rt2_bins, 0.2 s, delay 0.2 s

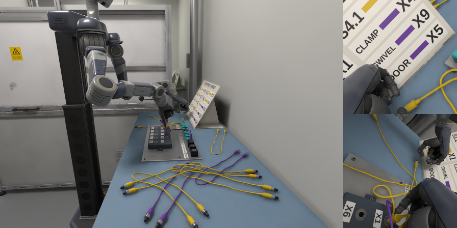R 413 -105 68, 12 -3 -99, 31 95 1, 8, tips 15 30 124, 15 63 126, 7 43 75, -10 40 66, -22 39 59. L 535 142 50, 0 0 -100, -98 21 0, 10, tips 17 -29 107, 18 -65 107, 7 -43 74, -10 -40 66, -22 -39 60. Base. Camera 395 -1159 405, 5 96 -26, 100 -5 -1

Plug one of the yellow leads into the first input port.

0 128 128 128 128 128 128 255 128 131 127 128 123 127 128 128 127 128 128 128 128 128 128 128 128 128 128 128 128 229 128 128 128 128 128 128 128 128 128 128 128 128 128 128 128 128 128 128
